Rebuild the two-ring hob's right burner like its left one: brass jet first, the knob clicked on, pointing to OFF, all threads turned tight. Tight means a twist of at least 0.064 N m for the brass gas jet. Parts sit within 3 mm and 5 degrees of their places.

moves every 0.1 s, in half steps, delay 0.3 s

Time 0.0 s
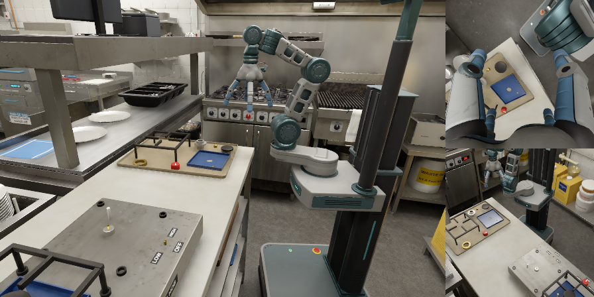C523 R529566526500600500497500400161t500407658i593500658m500593658r407500658e594532526

hold
R500494500
R500480500e500482500
R500464500e500464500
R500452500e498454499
R500448500e497454500
R500452500e497456500
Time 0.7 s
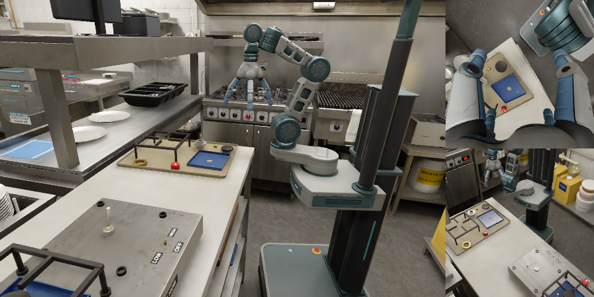C523 R529563526500600500497500400161t500407658i593500658m500593658r407500658e594531526

R500464500e503458500
R500482500e506470499
hold
hold
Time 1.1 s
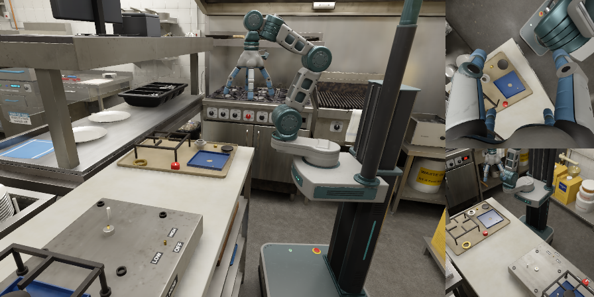C523 R529553526500600500497500400161t500407658i593500658m500593658r407500658e593521526

hold
hold
hold
B500500503
